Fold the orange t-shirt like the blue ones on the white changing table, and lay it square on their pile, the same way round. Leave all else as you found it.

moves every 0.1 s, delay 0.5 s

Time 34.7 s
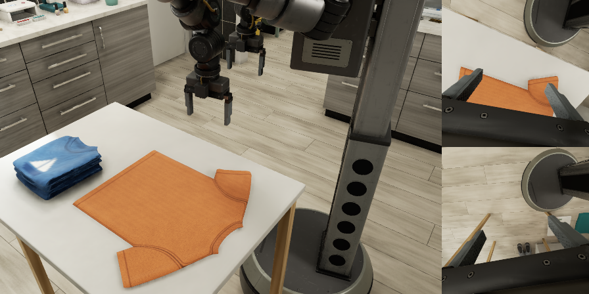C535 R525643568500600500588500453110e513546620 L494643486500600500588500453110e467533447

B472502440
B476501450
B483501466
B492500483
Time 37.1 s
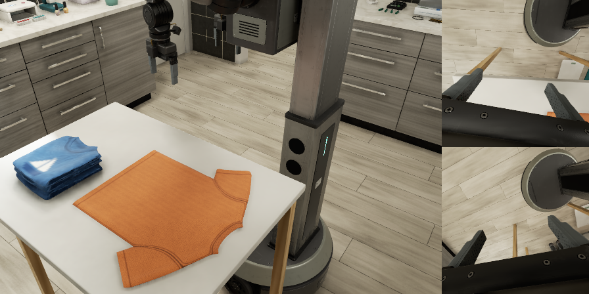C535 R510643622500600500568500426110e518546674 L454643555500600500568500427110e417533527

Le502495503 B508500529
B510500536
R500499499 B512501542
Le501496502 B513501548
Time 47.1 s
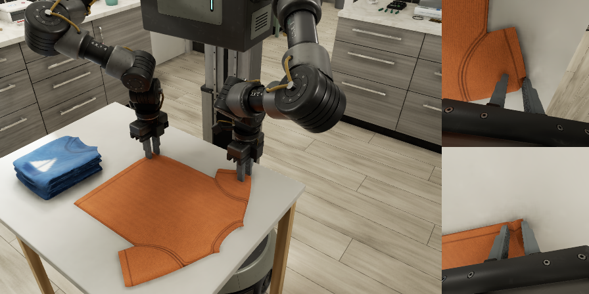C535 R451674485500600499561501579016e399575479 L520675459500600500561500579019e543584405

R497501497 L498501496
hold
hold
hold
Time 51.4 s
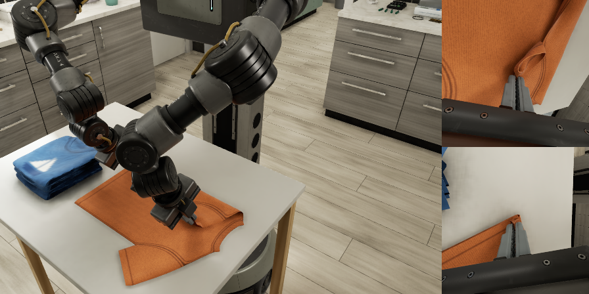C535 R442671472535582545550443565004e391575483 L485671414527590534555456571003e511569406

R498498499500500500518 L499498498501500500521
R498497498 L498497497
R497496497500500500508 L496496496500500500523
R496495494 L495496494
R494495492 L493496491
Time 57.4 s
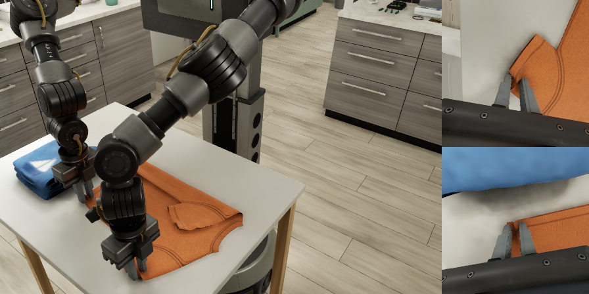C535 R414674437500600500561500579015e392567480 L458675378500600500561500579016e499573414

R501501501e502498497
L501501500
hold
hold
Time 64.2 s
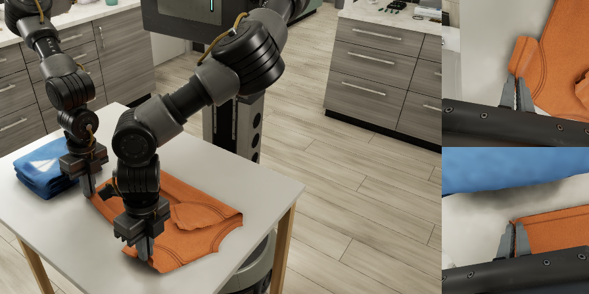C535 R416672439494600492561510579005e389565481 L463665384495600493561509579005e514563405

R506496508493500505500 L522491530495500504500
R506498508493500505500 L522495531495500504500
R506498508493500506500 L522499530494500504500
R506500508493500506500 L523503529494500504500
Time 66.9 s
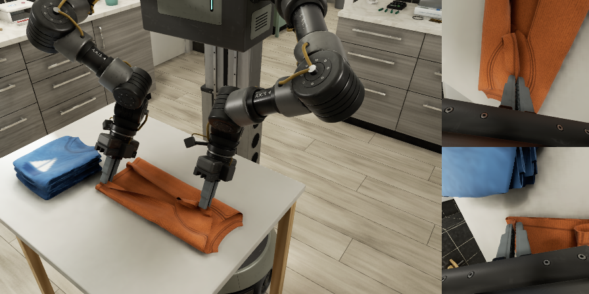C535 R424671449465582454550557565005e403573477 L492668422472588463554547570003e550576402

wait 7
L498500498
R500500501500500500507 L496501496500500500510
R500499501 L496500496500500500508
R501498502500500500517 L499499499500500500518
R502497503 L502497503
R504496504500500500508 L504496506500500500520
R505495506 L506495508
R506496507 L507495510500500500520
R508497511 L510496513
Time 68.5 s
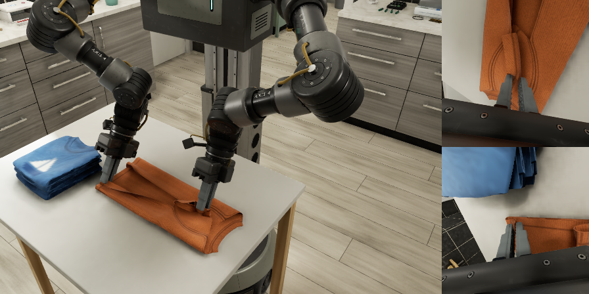C535 R424671449465582454550557565009e403573477 L491669421472588463554547570013e550576402

R511496514501500499500 L512495517e487499499
R512491516505500497500e506488495 L512491521503500498500e471490496
R512484516509500493503e498471495 L509485522506500495500
R509476513513500490500 L503478520509500492500
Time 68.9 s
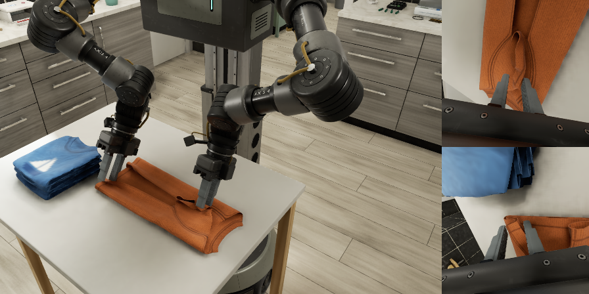C535 R425670451465582454550557565030e404572476 L493667423472588463554547570030e549575402

R506469510516500488500 L497472518511500490500
R501463504517500487500 L489468518512500490500
R499461499516500488500 L484469518512500490500
R499472497511500491500 L488479513508500493500
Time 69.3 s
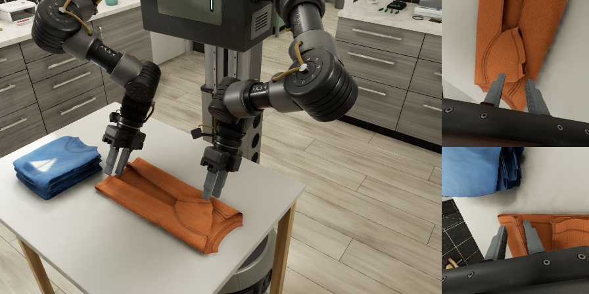C535 R429668456466583456551555566030e406572475 L497665429472589464554546571036e545574402

R500487498
hold
hold
hold
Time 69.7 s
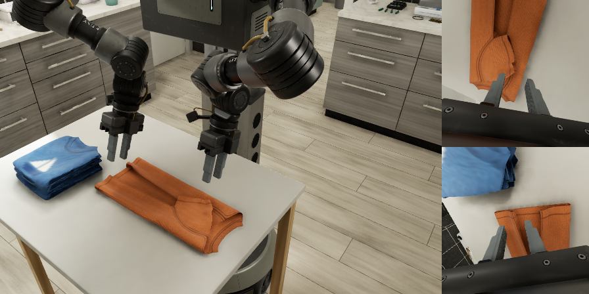C535 R431657460479594473557534574033e397557476 L496655436481595476558530576036e528561401

B500500503
B501500510
B502500522
R501500499 B503500534
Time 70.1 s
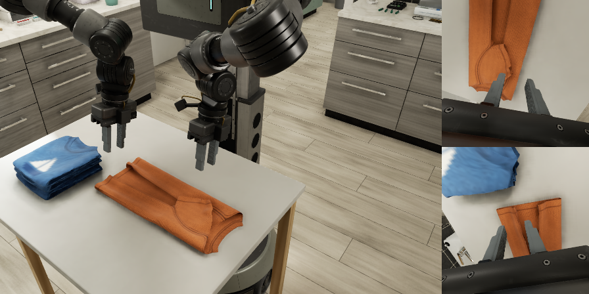C535 R431650459486597482559523577033e390551480 L493650440487598483560521577036e522553401

R502500498 L502500499 B504500546
B505500555
L502500500 B506500564
R501500500 L501500500500499500500 B506500570
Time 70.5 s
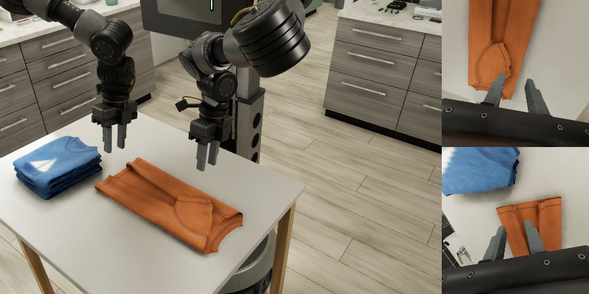C535 R432650458487597482559523578033e391551478 L494650440487598483559521578036e524553401

B507500577
B507501579
B507501581
B507501580
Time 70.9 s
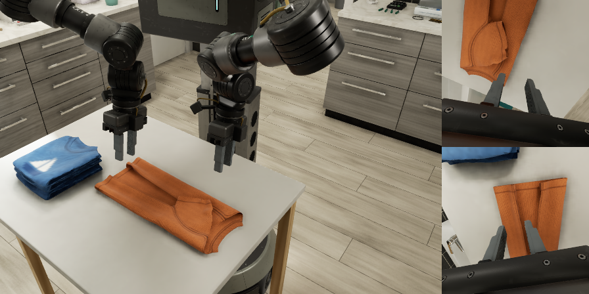C535 R442650449489597480549523584033e399551464 L506650438490598482549521585036e540553404

R500499501500499500500 L500499501 B507501578
B507501575
B506500570
B506500562
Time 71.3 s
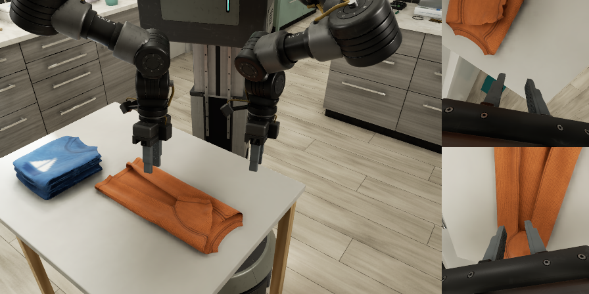C535 R463650436493597478529523593033e417551442 L528650440494598480529521593036e568553414

B505500555
R499500500 B504500544
L499500500 B503500533
R498500500 B502500521
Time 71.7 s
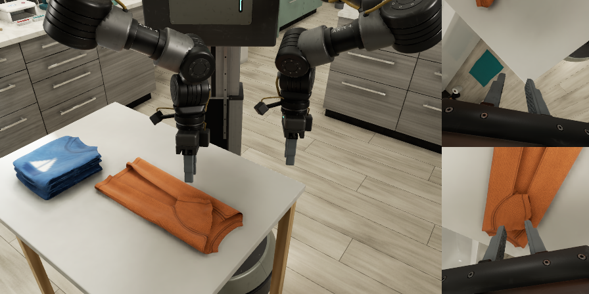C535 R487650428499597478506522597033e441551423 L549650447499598479507521598036e595553430

R498500500500501500500 L498500500 B501500510
R498500500 L498500499500501500500
hold
hold
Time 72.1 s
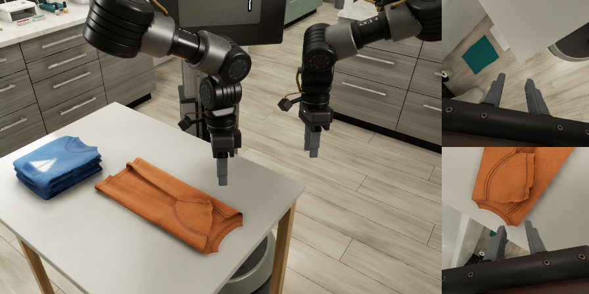C535 R505650426502597478491522597033e460551414 L564650454502598479491521597036e611553446

hold
hold
B498500492
B494500477
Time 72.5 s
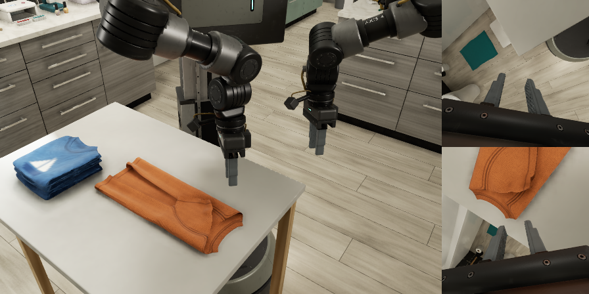C535 R509650426503597478488522597033e465551412 L566650456503598479487521597036e614553450

B490500459
R497499501 L497499500 B486501444
B484501435
B483501432
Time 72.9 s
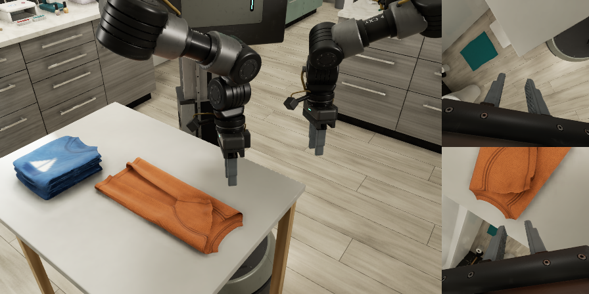C535 R509650426503597478488522597033e465551412 L566650456503598479488521597036e614554450

R499500501 B484501435
R501500500 L501500500 B485501441
B488501454
L501500500 B493500471
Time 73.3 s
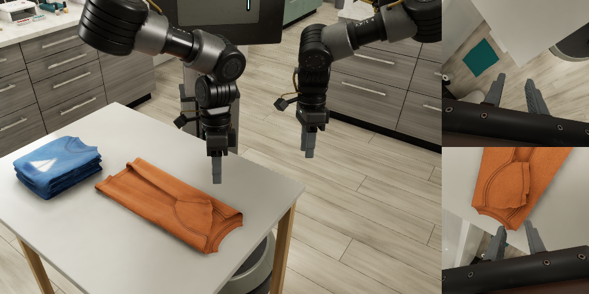C535 R498650429500597478497522597033e452551419 L558650453500598479498521598036e605554442

B497500488
R503501498 L503501499
hold
R501500500
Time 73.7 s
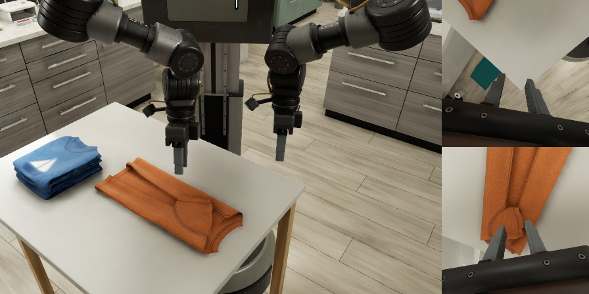C535 R476650438496597478516522596033e430551436 L540650450497598479516521596036e584553430

R499499501
hold
hold
L500500500
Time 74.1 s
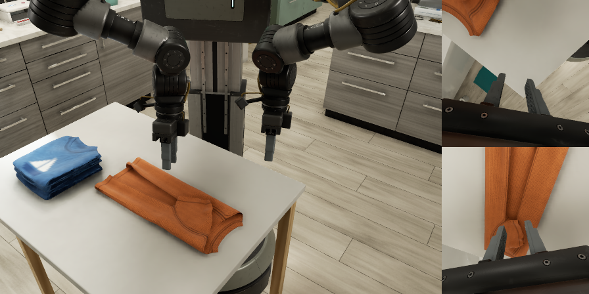C535 R471650441495597478521522595033e425551442 L535650449495598479521521595036e578553427

hold
hold
hold
R498500500 L498500500
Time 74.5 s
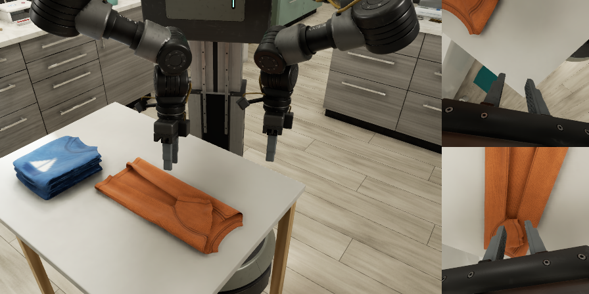C535 R471650441495597478521522595033e425551442 L535650450495598479521521595036e579554427

R494499497501497500500 L489500500500498501500
R488499493501493500500 L478499501501495502500
R482498490502490501500 L468499502501493503500
R478499491502489501500 L461499502501491504500
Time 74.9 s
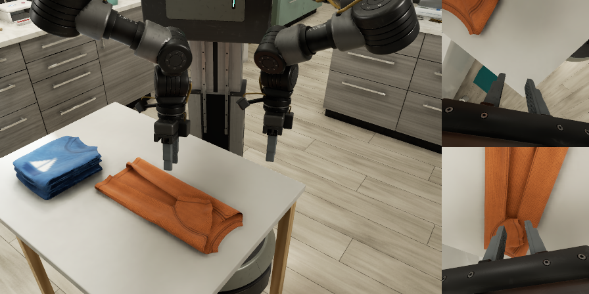C535 R471650440495597478521522595033e425551442 L535650449495598479521521595036e578554427

R476499492502488501500 L455500504501491505500
R475500494502487501500 L451501506502490505500
R473500496503485501500 L446501508502489505500
R471501498503484501500 L443502510502488506500e446502504
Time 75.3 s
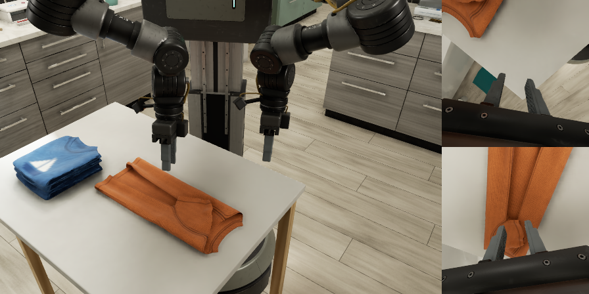C535 R470650439496598479517522596033e422550442 L532650450495598480519521596036e574554427

R469503501504484501500 L440503511502488506500
R468505504504484501500 L438504513502488506500
R469506506503483501500e469497511 L438505514502488506500
R470507508503483501500e470498512 L438507516502487507500
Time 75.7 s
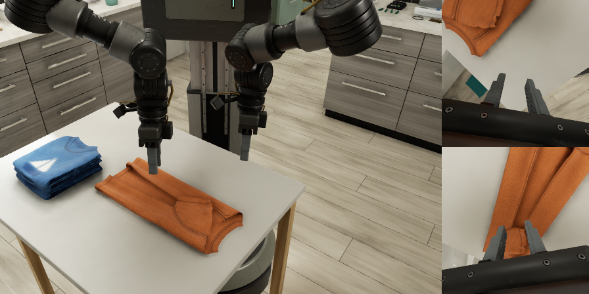C535 R461650436497598481502519598033e412549444 L516650451492598480506520598036e559554425

R471508509503483501500 L441508516502487507500
R472510511504483501503 L443509516502487507500
R474511512504482501500 L447510515501487506500
R476512512504483502500 L451511515501487506500e465515519
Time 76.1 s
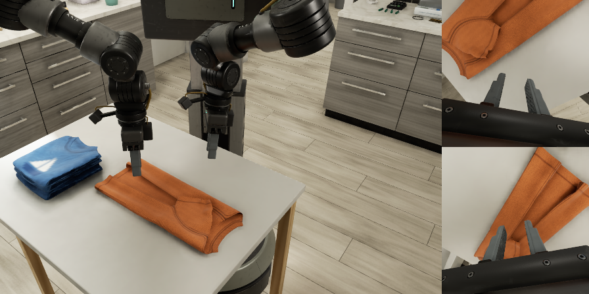C535 R449651436500599485481514597033e399549447 L493651455488598482489517598036e538556428

R479513511503483502500e482512510 L457512514502488506500e471516519
R483514510503484501500e482517511 L462512512502489507500e480522517
R485515509503485501500e485517510 L469513511501489506500e487529515
R487515508503486501500 L474513510501489506500e490529515
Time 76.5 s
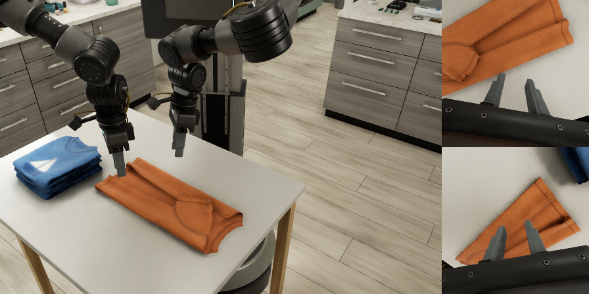C535 R438654440501599490459510591033e388549452 L470654461483597482471513595036e521562434

R490515506502487501500 L480513508501490505500
R493514505502488501500 L485512506501491505500e497521510
R496513504502489501500 L490511505501492504500e501521507
R497511503502491501500e500511501 L494509504501494504500e504520506
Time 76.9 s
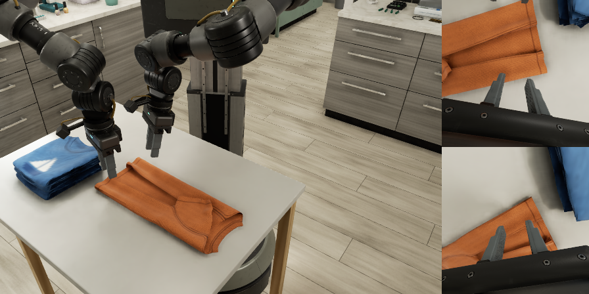C535 R430659444501600495439505579036e380553456 L453659466479596481455508589036e509568442

R499507501e499510502 L498506502501496502500e503513503
R499503500
L500501500
hold
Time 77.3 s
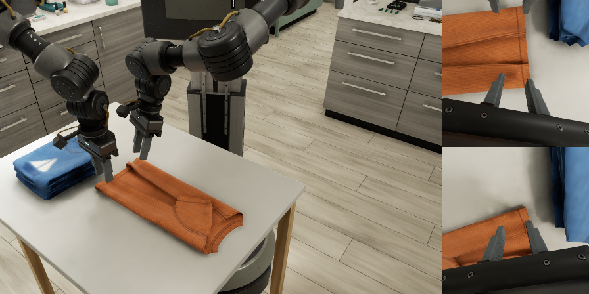C535 R425665447501600498426502567036e378557458 L444664470475595479443503582036e506578447

hold
hold
R501506499500499500504 L501506500500500500504e505511502
R502513499 L502513499e509520504
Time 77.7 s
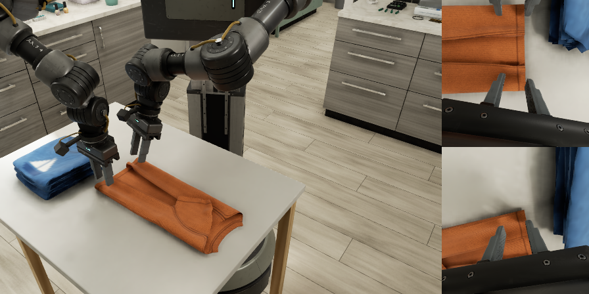C535 R425668447500600500421500561036e377561458 L443667471474594479438500578036e506584448

R502516499 L502517498e511524505
R502514498 L502514498e510519504
R502510499 L502510499e508515503
R501507500 L501507500e506512503
R501504501
